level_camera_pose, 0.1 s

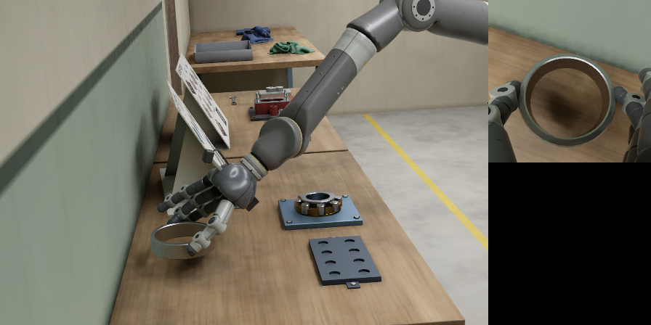R -150 546 1450, -76 60 -24, -33 -5 94, 124, tips 0 -77 177, 30 99 175, 0 71 179, -30 104 172. Base. Camera 612, -2 27 96, 100 6 0
R463637613424560476467495594124t500500500i500500500m500500500r500500500 B500500500

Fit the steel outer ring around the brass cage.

R471633619424560476468496595110t500535501i500498501m500446494r500497502
